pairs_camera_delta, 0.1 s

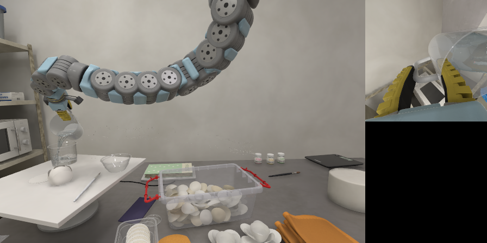R -528 -39 850, -21 46 86, 19 89 -43, 40. Base. Camera 410, -4 -99 -14

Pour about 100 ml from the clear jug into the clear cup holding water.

position x=+0 y=-2 z=-2 rotation rx=+0.9 ry=-0.1 rz=+0.4 grip=-9
